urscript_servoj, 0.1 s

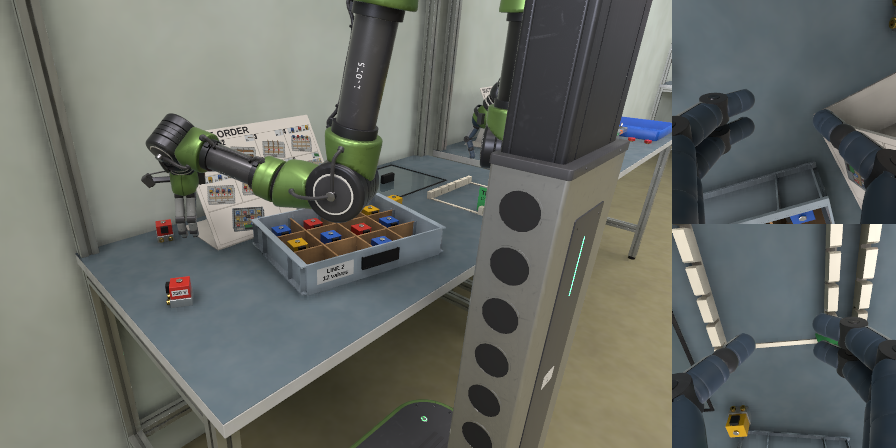R joints 65 -7 121 36 -94 124, 287 -512 152, 0 0 -100, -100 0 0, 44, tips 0 -31 146, 12 30 147, -12 30 147. L joints 25 2 102 39 -78 121, 520 341 102, 11 -4 -99, 83 -55 11, 44, tips 0 31 146, 12 -30 147, -12 -30 146. Torso joints 722. Base. Camera -367 733 512, 66 -63 -41, -69 -73 1
servoj([1.1351, -0.1148, 2.1167, 0.6223, -1.6446, 2.1695]) # right
rq_move(167) # right
set_thumb([0.000, -0.031, 0.146]) # right
set_index([0.012, 0.030, 0.147]) # right
set_middle([-0.012, 0.030, 0.147]) # right
servoj([0.4411, 0.0391, 1.7754, 0.6745, -1.3560, 2.1178]) # left
rq_move(166) # left
set_thumb([0.000, 0.031, 0.146]) # left
set_index([0.012, -0.030, 0.147]) # left
set_middle([-0.012, -0.030, 0.146]) # left
set_torso([0.722])
set_base([0.000, 0.000, 0.0000])

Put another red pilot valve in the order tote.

servoj([1.1363, -0.1153, 2.1173, 0.6229, -1.6451, 2.1686]) # right
rq_move(168) # right
set_thumb([0.000, -0.030, 0.146]) # right
set_middle([-0.012, 0.029, 0.147]) # right
servoj([0.3685, 0.2020, 1.5672, 0.6217, -1.1997, 2.2388]) # left
set_base([0.000, 0.000, -0.0003])
